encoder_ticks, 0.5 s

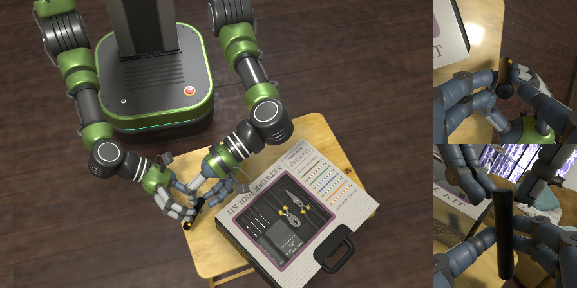R joints -10 34 51 67 -60 -24, 796 60 707, 81 59 0, 47 -64 61, 12, tips 0 -15 145, 12 14 145, -12 13 146. L joints 2 42 61 67 -77 96, 786 86 747, 32 -44 -84, 15 -85 50, 25, tips 0 22 145, 12 -21 146, -12 -21 146. Torso joints 371. Camera 1073 53 1573, -45 10 -89, 19 98 1
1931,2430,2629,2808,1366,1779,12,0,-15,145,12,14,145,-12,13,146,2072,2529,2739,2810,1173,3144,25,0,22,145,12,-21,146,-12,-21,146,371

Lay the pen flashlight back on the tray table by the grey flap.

1931,2430,2628,2808,1366,1778,0,0,13,130,12,-7,135,-12,-9,135,2056,2462,2851,2721,1359,3461,24,0,20,145,12,-19,146,-12,-19,146,371
